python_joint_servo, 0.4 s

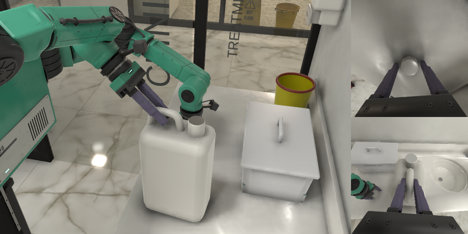R joints 144 -9 -109 88 -81 75 99, 420 115 297, 71 -8 -69, -12 -99 0, 20. L joints 90 66 -113 80 -86 67 61, 447 324 13, 0 -1 -100, 74 -68 0, 59. Torso joints 824. Camera 585 -489 760, -18 78 -60, 97 22 0
right.servo_j([2.511, -0.152, -1.906, 1.540, -1.407, 1.305, 1.724])
right.gripper.move(0.020)
left.servo_j([1.564, 1.144, -1.977, 1.402, -1.496, 1.162, 1.067])
left.gripper.move(0.059)
torso.move(0.824)

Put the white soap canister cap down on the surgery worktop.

right.servo_j([2.518, -0.144, -1.898, 1.532, -1.399, 1.316, 1.707])
right.gripper.move(0.042)
left.servo_j([1.584, 1.154, -1.970, 1.416, -1.499, 1.189, 1.073])
left.gripper.move(0.065)
